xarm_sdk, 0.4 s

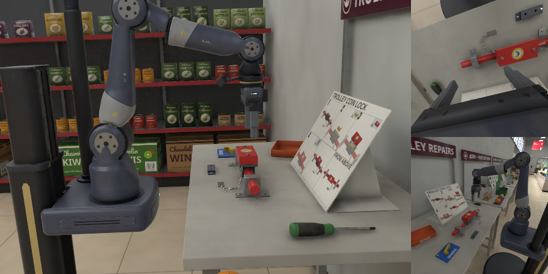R 467 -10 198, 0 0 -100, 0 100 0, 110. Base. Camera 323 -1084 432, 1 97 -23, 100 -2 -4
arm.set_servo_cartesian([466.9, -10.3, 198.3, -179.8, -0.1, -180.0])
arm.set_gripper_position(850)
base.move(0.0, 0.0, 0.0)

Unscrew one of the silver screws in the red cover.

arm.set_servo_cartesian([466.9, -13.2, 198.3, -180.0, 0.0, -180.0])
base.move(0.9, 14.1, 0.3)
